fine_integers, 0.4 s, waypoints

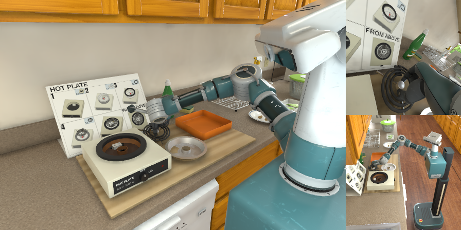R 687 -138 52, 26 -9 -96, 66 -71 24, 12, tips 15 29 124, 15 66 126, 7 45 63, -11 43 55, -22 42 50. Base. Camera -20 322 493, 72 -57 -40, -62 -79 0
68721,-13790,5227,27325,10981,3125,1199,1475,2888,12393,1505,6630,12563,680,4545,6284,-1056,4285,5520,-2222,4232,5027,0,0,0

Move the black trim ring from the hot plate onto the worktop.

66928,-11716,11980,26829,13496,2372,1646,1474,2534,12344,1518,6823,12509,680,4394,6895,-1005,4081,5932,-2227,4172,5337,-5,-26,0
